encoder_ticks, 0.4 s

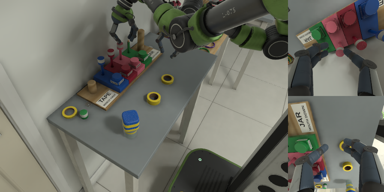R joints -18 -6 116 -12 -72 -162, 469 -117 112, 0 0 -100, -100 -1 0, 38, tips 0 -28 145, 12 27 146, -12 27 146. L joints -29 39 62 -37 -98 -97, 644 -28 163, -3 -6 -100, 50 87 -6, 37, tips 0 27 145, 12 -27 146, -12 -27 147. Torso joints 748. Base. Camera 135 650 689, 35 -59 -72, -84 -53 3
1842,1979,3372,1912,1230,200,38,0,-28,145,12,27,146,-12,27,146,1716,2493,2753,1629,931,947,37,0,27,145,12,-27,146,-12,-27,147,748,0,0,2048

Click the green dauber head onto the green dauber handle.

1841,1979,3372,1912,1230,200,37,0,-28,145,12,27,146,-12,27,146,1717,2490,2758,1629,929,944,37,0,27,145,12,-27,146,-12,-27,147,748,0,0,2048
